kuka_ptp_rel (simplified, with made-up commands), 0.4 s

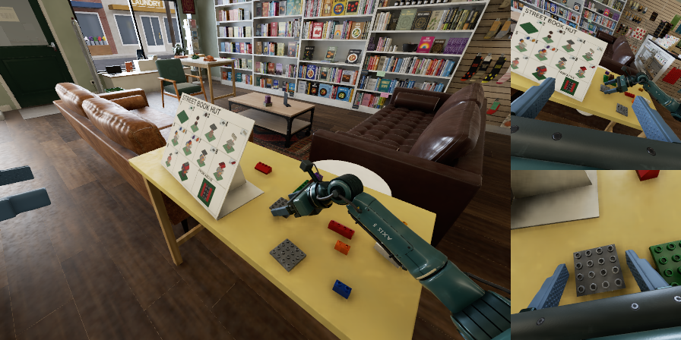R joints 43 27 -41 89 -122 60 -15, 593 -75 17, 47 57 -67, 77 -64 1, 81. L joints 8 33 58 142 -80 91 0, 325 306 288, 78 -60 -18, -59 -80 13, 110. Torso joints 265. Base. Camera 118 2 453, 84 2 -55, 3 -100 0

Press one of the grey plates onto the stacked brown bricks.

R: PTP_REL {A1 -0.07, A2 0.00, A3 -0.02, A4 0.05, A5 -0.06, A6 -0.04, A7 0.03}
R: GRIP(41.4)
